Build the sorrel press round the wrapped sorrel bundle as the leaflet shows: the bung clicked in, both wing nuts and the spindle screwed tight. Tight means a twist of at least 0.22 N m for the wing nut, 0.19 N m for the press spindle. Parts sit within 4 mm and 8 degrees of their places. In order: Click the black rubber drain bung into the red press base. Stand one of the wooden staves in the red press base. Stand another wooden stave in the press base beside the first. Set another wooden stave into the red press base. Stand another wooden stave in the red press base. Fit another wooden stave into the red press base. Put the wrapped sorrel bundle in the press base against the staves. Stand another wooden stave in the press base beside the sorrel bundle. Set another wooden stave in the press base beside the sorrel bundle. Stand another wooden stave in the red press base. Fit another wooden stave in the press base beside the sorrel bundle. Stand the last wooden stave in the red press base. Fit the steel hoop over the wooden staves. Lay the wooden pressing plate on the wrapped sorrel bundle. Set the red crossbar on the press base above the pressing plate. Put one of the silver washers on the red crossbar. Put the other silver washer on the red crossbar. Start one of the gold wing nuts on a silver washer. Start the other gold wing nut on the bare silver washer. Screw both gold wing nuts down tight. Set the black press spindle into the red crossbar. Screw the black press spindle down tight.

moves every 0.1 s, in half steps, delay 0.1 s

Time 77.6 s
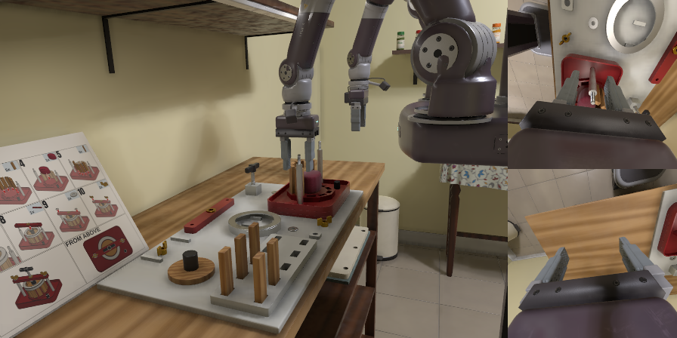C514 R587551589501600499460500408094e602437552 L524559483500600500409500541048e549442457

L460506398499500502493
L462506397
L462506397497500501500
L462506399
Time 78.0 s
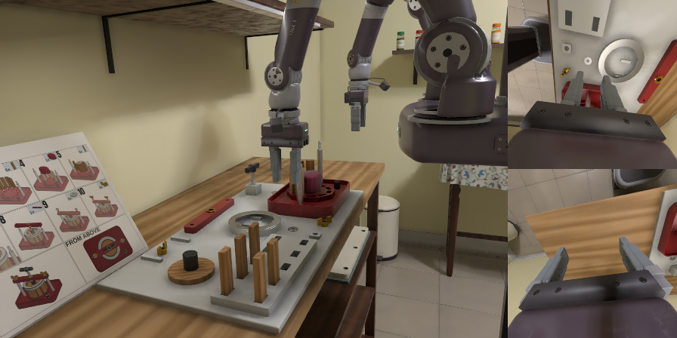C514 R587551589501600499460500408094e602437552 L515561459500600501409500541034e541441442

L460506398
L460506398
L462506399497500501497
L464506404497500501497
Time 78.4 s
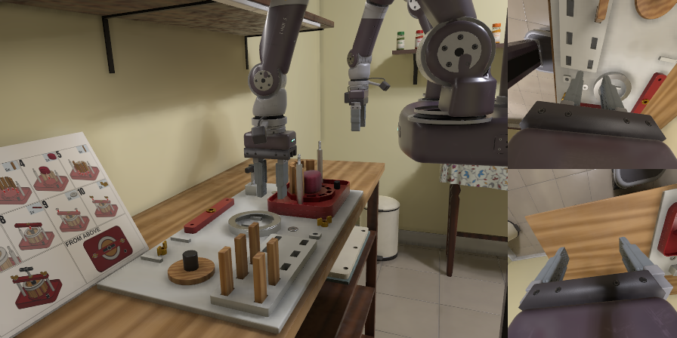C514 R587551589501600499460500408094e602437552 L507562440500600501409500541034e536442432

L465506413
L474506432
L483506455
L491504476
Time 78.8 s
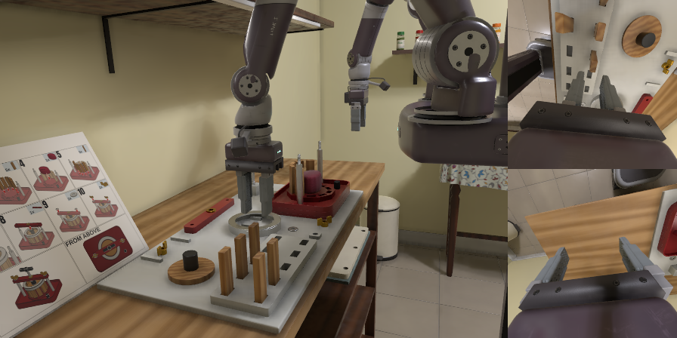C514 R587551588501600500460500408094e602437552 L500564422500600501409500541031e531445420

L497502489
hold
hold
hold
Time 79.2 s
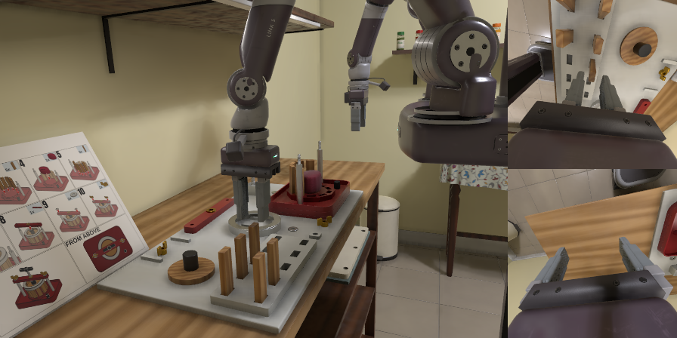C514 R587551589501600500460500408094e602437552 L499565420500600500409500541031e531445420

hold
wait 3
L502500501
hold
hold
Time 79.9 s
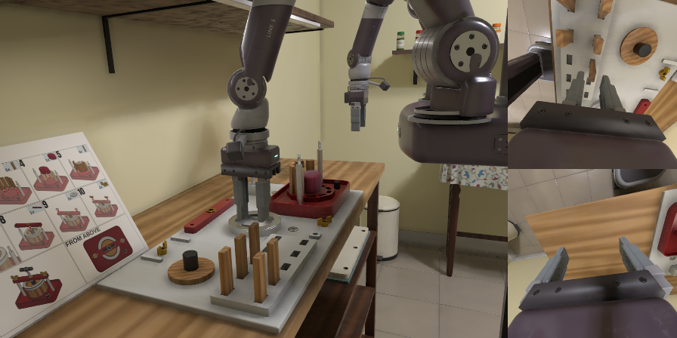C514 R587551589501600500460500408094e602437552 L499565420500600500409500541031e531445420

hold
L503514499500496500500
L503528499500494500500
L501532498
